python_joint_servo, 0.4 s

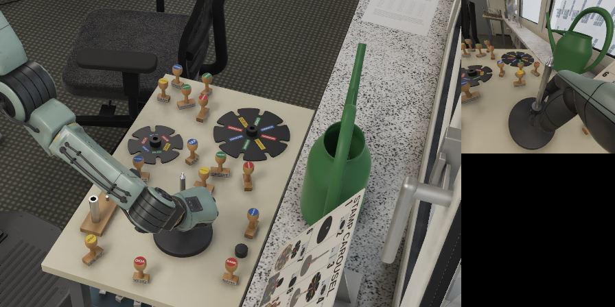R joints 8 31 45 43 -84 -66, 610 80 795, -35 22 -91, 53 85 0, 15, tips 19 32 149, 20 81 151, 8 52 90, -13 48 80. Torso joints 724. Camera 1156 -827 2032, -31 64 -70, 88 47 4
arm.servo_j([0.148, 0.546, 0.792, 0.758, -1.463, -1.157])
arm.gripper.move(0.015)
arm.move_thumb(0.019, 0.032, 0.149)
arm.move_index(0.020, 0.081, 0.151)
arm.move_middle(0.008, 0.052, 0.090)
arm.move_ring(-0.013, 0.048, 0.080)
torso.move(0.724)

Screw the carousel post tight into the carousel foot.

arm.servo_j([0.145, 0.561, 0.764, 0.755, -1.471, -1.182])
arm.move_thumb(0.018, 0.031, 0.149)
arm.move_index(0.020, 0.081, 0.150)
arm.move_ring(-0.013, 0.049, 0.079)
